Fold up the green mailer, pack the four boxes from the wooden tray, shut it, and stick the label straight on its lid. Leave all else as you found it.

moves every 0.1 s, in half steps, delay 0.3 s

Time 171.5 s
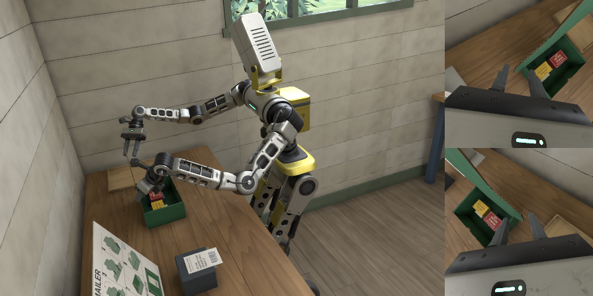C527 R373673590479571432405502532040e450651652 L405672508443576533548498588040e501660501

R543502502 L535502527
R548504498500502500490 L535504535502498501491
R539504493500516500491 L524504530502486501488
R527504490501530498495 L512504523500470500490
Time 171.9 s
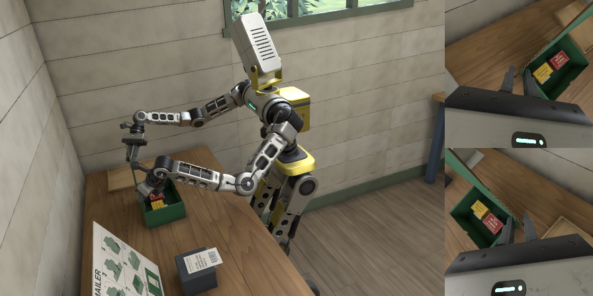C527 R378675589478570432405501532019e453657654 L408675513443576532547498588019e504664502

R518502490501536498490 L506502517498462499500
R512502491500540500500 L504502516501462498500
R510502494500542500500 L504504514503460499500
R509502493500542500500 L503504515501460498500
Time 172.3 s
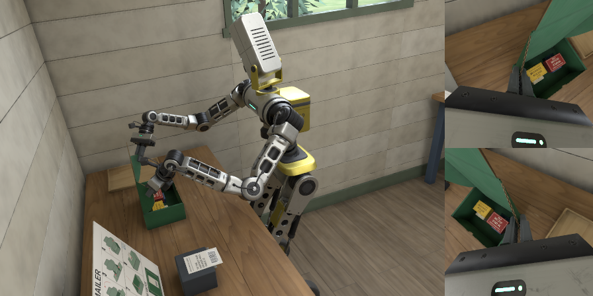C527 R385676586467571438412501548003e457665658 L411675519438575520530500595003e508670503

R509502493501540498500 L502502517501460498500
R508502491501540498500 L500502516501462498500
R508502491500542500500 L500502516501462498500
R506502490500542500500 L497502517501462498500
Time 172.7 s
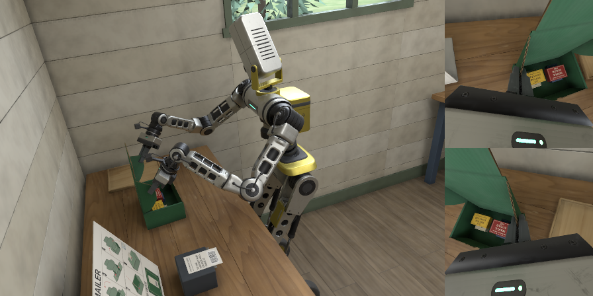C527 R388676584450571450430500571003e461670657 L412675522434575501501500600002e507673508

R505502487501540498500 L497502517501462498500
R504504489502536501500 L497504517500466500500
R509508496498524508500 L502508513498478508500
R513512505495508516500 L511512509494492515500
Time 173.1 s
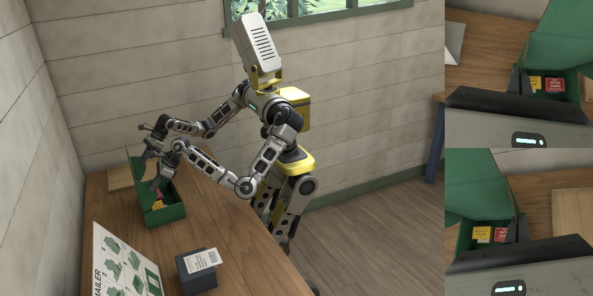C527 R390676581437571467454500589003e462672649 L412675526437576482472500596002e502674515

R514514508493502519500 L517514507492500518500
R514514508493502519500 L518514506493502519500
R514516508493502519500 L516516505494500518500
R514516508493500519500 L514516504493500519500
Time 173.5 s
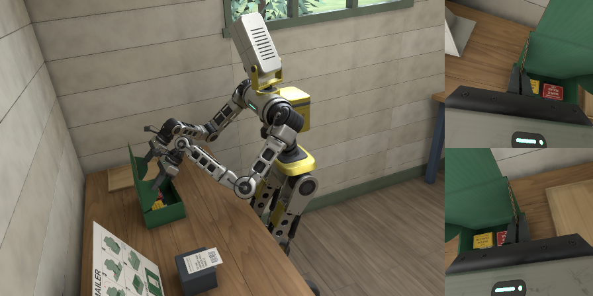C527 R392677581427562471463500593003e467677651 L414677528432567472463500593002e506678517

R514516508493500519500 L514518504492500518500
R515516506493502519500 L514516504493500517500
R513516505494502518500 L514518504494500518500
R513518505493500519500 L514518504494498518500
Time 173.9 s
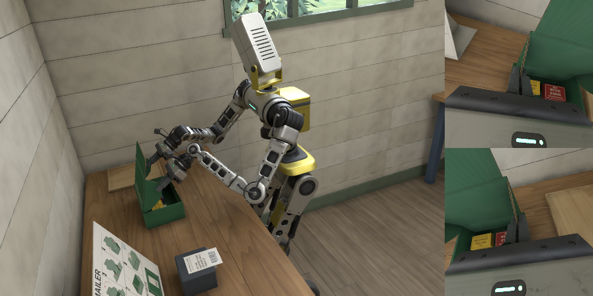C527 R396680583419548467463500593002e474684657 L417680529422554469464500593002e516684515

R512518507493500519500e532518521 L514520504493498519500
R512518507494502518500e532518516 L514518504493498519500
R510518506494502518500e536518510 L512520503494500518500
R509520505493502519500e539518504 L511520502493500519500
